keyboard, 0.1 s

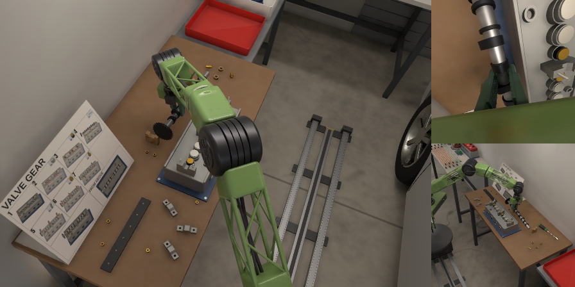R -21 1094 915, 17 99 -3, 91 -17 -39, 21. Base. Camera 1205, 9 81 58, 99 -11 0

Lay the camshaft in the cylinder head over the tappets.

> d6 r15 s14 i1 j2 x21
